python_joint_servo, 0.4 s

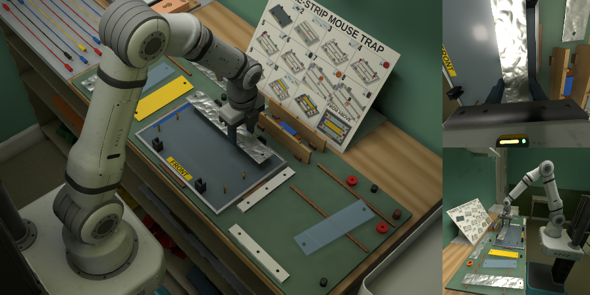R joints -4 21 119 0 39 -87, 504 29 83, 1 0 -100, 100 1 1, 49. Torso joints 486. Base. Camera -121 -663 1181, 39 49 -78, 77 -63 -1
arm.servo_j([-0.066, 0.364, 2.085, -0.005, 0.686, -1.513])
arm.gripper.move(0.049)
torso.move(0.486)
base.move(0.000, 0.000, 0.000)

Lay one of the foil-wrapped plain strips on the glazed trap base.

arm.servo_j([-0.070, 0.379, 2.088, -0.002, 0.668, -1.526])
arm.gripper.move(0.038)
